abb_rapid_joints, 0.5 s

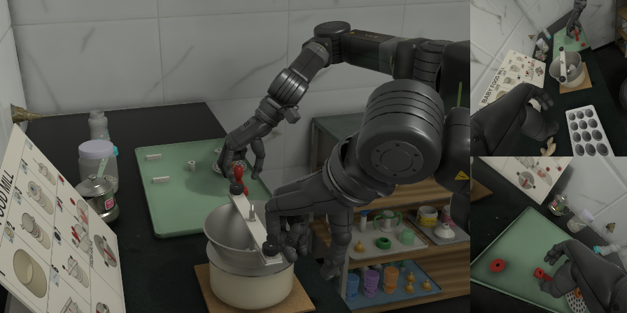R joints 94 75 -100 126 50 -63 66, 442 -309 53, 0 0 -100, 100 -8 0, 36, tips 15 22 124, 23 72 125, 6 73 125, -10 40 66, -22 39 59. L joints 106 56 -85 84 117 -75 -36, 520 260 224, 0 0 -100, -43 90 0, 33, tips 15 -23 124, 24 -70 125, 6 -70 125, -10 -40 66, -21 -39 60. Torso joints 259. Base. Camera 739 738 589, -23 -88 -41, -97 26 -1
T_ROB_R: MoveAbsJ [93.7,75.4,-99.7,125.8,50.4,-63.2,65.7], vmax, fine, tool0;
T_ROB_R: g_MoveTo 35.9;
T_ROB_R: Set_thumb [14.6,21.6,124.0];
T_ROB_R: Set_index [23.5,72.4,125.2];
T_ROB_R: Set_middle [6.3,72.6,125.4];
T_ROB_R: Set_ring [-9.6,40.0,65.6];
T_ROB_R: Set_little [-21.7,39.2,59.3];
T_ROB_L: MoveAbsJ [105.9,56.4,-85.3,84.3,116.7,-74.6,-35.9], vmax, fine, tool0;
T_ROB_L: g_MoveTo 32.6;
T_ROB_L: Set_thumb [15.5,-22.8,124.3];
T_ROB_L: Set_index [24.0,-70.4,125.1];
T_ROB_L: Set_middle [6.2,-70.2,124.8];
T_ROB_L: Set_ring [-9.8,-40.5,66.3];
T_ROB_L: Set_little [-21.0,-39.4,59.8];
Set_torso [258.8];
Set_base [0.0,0.0,0.0];

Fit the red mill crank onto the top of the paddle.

T_ROB_R: MoveAbsJ [92.8,74.2,-105.3,124.6,44.5,-59.5,70.3], vmax, fine, tool0;
T_ROB_R: Set_thumb [14.7,21.4,124.0];
T_ROB_R: Set_middle [6.2,72.7,125.4];
T_ROB_R: Set_ring [-9.6,39.9,65.6];
T_ROB_R: Set_little [-21.5,39.3,59.4];
T_ROB_L: MoveAbsJ [107.6,56.4,-87.7,84.3,117.9,-73.9,-36.3], vmax, fine, tool0;
T_ROB_L: Set_thumb [15.4,-22.9,124.3];
T_ROB_L: Set_index [24.0,-70.5,125.1];
T_ROB_L: Set_middle [6.3,-70.3,124.7];
T_ROB_L: Set_ring [-9.8,-40.5,66.4];
T_ROB_L: Set_little [-20.7,-39.4,59.8];
